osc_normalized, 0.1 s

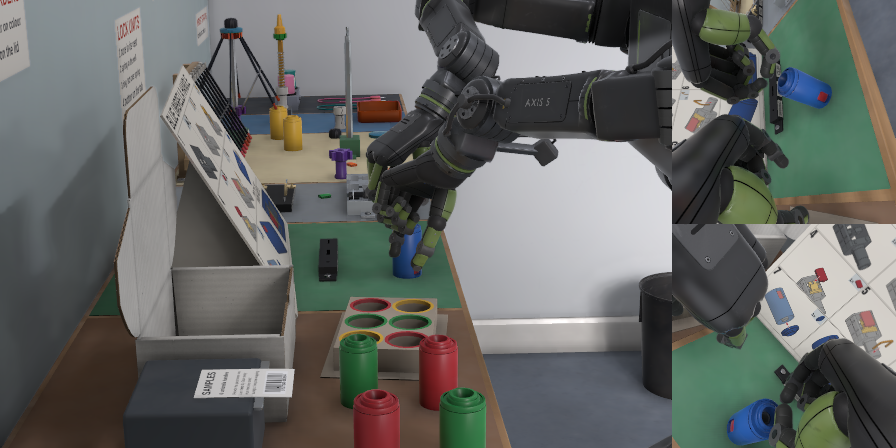R 441 71 84, 1 2 -100, 94 35 2, 0, tips 17 39 106, 19 56 108, 6 43 73, -10 40 65, -21 39 59. L 439 194 69, 32 15 -93, -42 91 0, 26, tips 15 -18 124, 16 -75 126, 6 -43 74, -10 -41 66, -21 -39 59. Base. Camera 504 1505 486, 2 -96 -28, -100 -1 -2

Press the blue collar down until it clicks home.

[0.000, 0.000, 0.000, 0.000, 0.000, 0.000, 1.00, 0.000, 0.000, 0.000, 0.000, 0.000, 0.000, 0.000, 0.000, 0.000, 0.000, 0.000, 0.000, 0.000, 0.000, 0.000, 0.000, 0.000, 0.000, 0.000, 0.000, 0.000, 0.46, 0.000, 0.000, 0.000, 0.000, 0.000, 0.000, 0.000, 0.000, 0.000, 0.000, 0.000, 0.000, 0.000, 0.000, 0.000, 0.000, 0.000, 0.000]
